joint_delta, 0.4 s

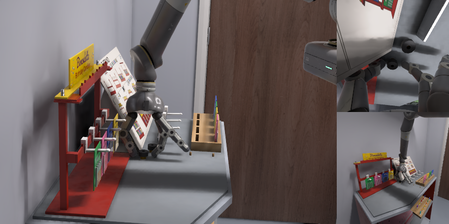R joints 7 65 -26 92 42 51 104, 580 -195 35, 3 21 -98, -100 6 -1, 42, tips 0 -32 175, 30 124 158, 0 33 178, -30 124 158. Torso joints 923. Base. Camera 775 1270 564, -17 -95 -27, -99 17 4

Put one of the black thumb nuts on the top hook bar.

R498505498495495505505489t500506500i500501499m500492500r500501499 B500500500
